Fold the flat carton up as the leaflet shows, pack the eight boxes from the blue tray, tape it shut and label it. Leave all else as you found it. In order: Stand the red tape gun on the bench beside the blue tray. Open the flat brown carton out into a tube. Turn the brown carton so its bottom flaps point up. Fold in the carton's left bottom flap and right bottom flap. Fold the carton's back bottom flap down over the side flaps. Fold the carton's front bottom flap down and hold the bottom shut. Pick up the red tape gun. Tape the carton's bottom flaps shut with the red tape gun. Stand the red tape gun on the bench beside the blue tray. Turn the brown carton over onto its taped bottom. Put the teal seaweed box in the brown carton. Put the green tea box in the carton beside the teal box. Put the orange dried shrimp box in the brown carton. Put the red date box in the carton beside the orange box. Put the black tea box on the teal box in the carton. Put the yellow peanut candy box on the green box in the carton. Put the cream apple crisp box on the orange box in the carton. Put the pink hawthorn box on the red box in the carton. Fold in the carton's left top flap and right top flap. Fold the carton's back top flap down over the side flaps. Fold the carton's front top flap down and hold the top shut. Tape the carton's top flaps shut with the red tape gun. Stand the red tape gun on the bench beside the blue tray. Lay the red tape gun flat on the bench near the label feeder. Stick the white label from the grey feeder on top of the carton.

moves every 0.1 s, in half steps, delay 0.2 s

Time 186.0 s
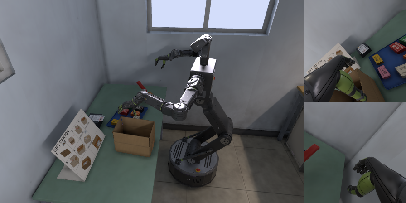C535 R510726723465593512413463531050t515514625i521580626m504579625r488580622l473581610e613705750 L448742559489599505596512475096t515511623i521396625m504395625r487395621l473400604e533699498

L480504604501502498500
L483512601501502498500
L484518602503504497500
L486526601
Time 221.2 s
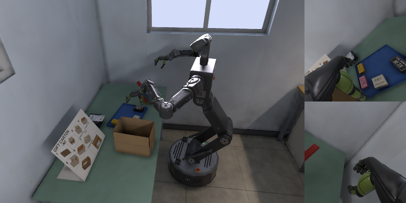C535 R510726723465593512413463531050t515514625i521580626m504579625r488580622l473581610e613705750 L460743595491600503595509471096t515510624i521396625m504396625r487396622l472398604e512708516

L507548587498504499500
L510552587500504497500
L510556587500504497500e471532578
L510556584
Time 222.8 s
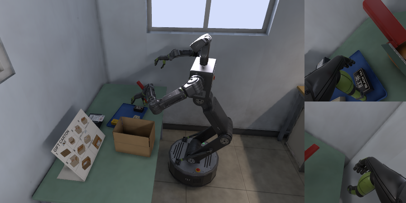C535 R510726724465593512413463531050t515514625i521580626m504579625r488580622l473581610e613704750 L463780638495600502594505466096t515510624i521397625m504396625r487396622l472398604e502730553

L501554496
L501532498
hold
hold
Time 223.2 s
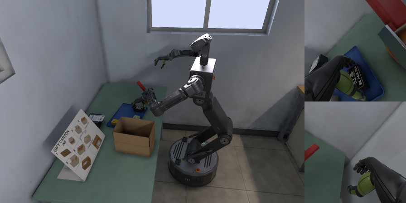C535 R510726724465593512413463531050t515514625i521580626m504579625r488580622l473581610e613704750 L464793637496600502594505466096t515509624i521397625m504397625r487397622l472398603e505735553

hold
Lt500492501i500512501m500512501r500511500l500506503
hold
Li500505500m500510500r500510500l500506503
Lt500501500i500497499m500499499l500505502
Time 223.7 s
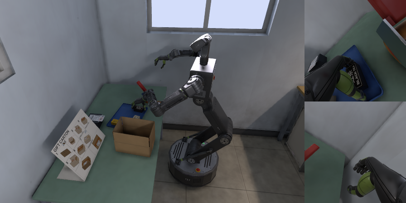C535 R510726724465593512413463531050t515514625i521580626m504579625r488580622l473581610e613704750 L464793638495600502594505466087t515505624i521404626m504403626r487402622l472400605e505735553

Lt500494501i500499500m500499499r500499500l500505502
Lt500489502i500503501m501500500r501500500
Lt500486502i500506501m500503500r500501500
hold
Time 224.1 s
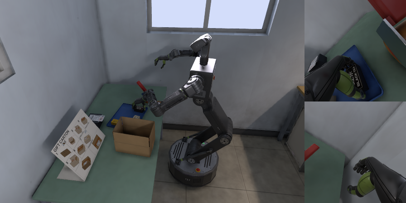C535 R510726724465593512413463531050t515514625i521580626m504579625r488580622l473581610e613704750 L464793638495600502594505466083t515504624i521405625m504405625r487406622l472407608e505735553

Lt500490501i500506500m500504500
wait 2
L501496498i500504501
L501472496
L501430496e485468490
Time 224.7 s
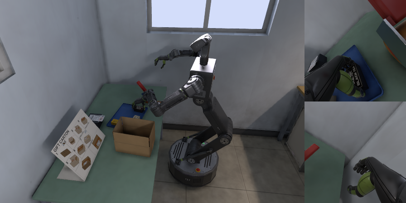C535 R510726724465593512413463531050t515514625i521580626m504579625r488580622l473581610e613704750 L464793637495600502594505466080t516501625i521406625m504406625r487406622l472408608e505735553

L499404483e481454479
L497402463502498501500e488454461
L495412441502496501500
L494420427
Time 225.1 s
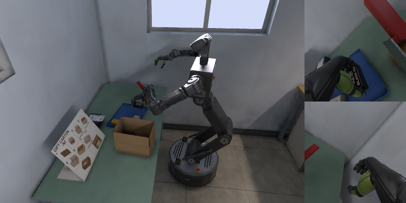C535 R510726724465593512413463531050t515514625i521580626m504579625r488580622l473581610e613704749 L463776634495600502594506466080t516501625i521406626m504406625r487406622l472408608e502727548

L494424421500498503500
L494424421500496503500
L494424421500496503500
L494426421
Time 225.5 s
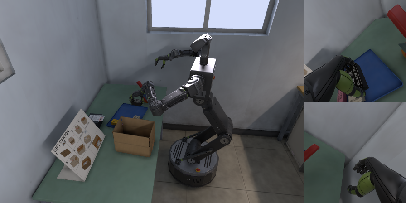C535 R510726723465593512413463531050t515514625i521580626m504579625r488580622l473581610e613704749 L461759618493600503595508469080t516501625i521406626m504406625r487406622l472408608e504718533

L493430418502496501500e530452434
L493436415502496501500
L493448410500496503500
L492458404
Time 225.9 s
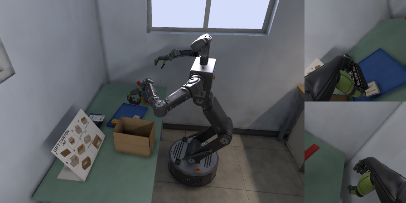C535 R510726724465593512413463531050t515514625i521580626m504579625r488580622l473581610e613704750 L459744600491600503595509471080t516501625i521406626m504406625r487406622l472408608e511708518

L490470400500498503500t498490500r501503500
L491480396500498503500
L491488393500496503500
L491490393
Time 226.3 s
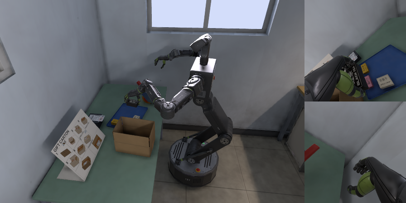C535 R510726723465593512413463531050t515514625i521580626m504579625r488580622l473581610e613704750 L457738578489599503596511473080t515501624i521406626m504406625r487406622l472408608e524702504

L491492393502496501500
L491492393500496503500t500490501
L492502401
L493516415500498500500
